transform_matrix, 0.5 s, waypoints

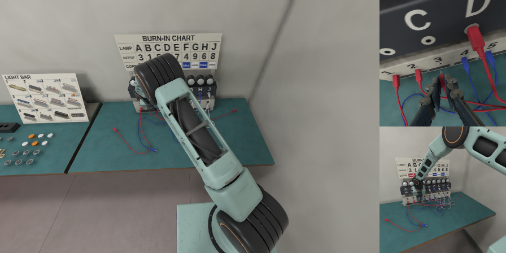R 684 301 75, 50 -1 -87, -1 -100 0, 11. Camera -3 130 708, 64 -4 -77, -6 -100 0
matrix: 0.867 -0.011 0.498 0.684 -0.008 -1.000 -0.009 0.301 0.498 0.004 -0.867 0.075; gripper: 0.011

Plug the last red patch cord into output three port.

matrix: 0.867 -0.011 0.499 0.687 -0.008 -1.000 -0.008 0.299 0.499 0.003 -0.867 0.069; gripper: 0.005
